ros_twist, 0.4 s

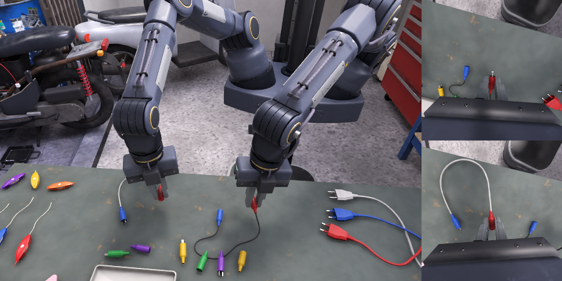R 611 -286 57, -5 9 -100, -41 91 10, 13. L 582 -67 55, 3 -10 -100, -32 94 -10, 13. Camera 1035 -61 597, -75 -18 -63, -24 97 0

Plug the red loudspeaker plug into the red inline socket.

right_twist: {linear: {x: -0.061, y: 0.078, z: 0.020}, angular: {x: 0.61, y: 0.37, z: -0.08}}
right_gripper: {position: 0.000}
left_twist: {linear: {x: -0.026, y: -0.029, z: 0.013}, angular: {x: -0.63, y: -0.12, z: 0.02}}
left_gripper: {position: 0.000}
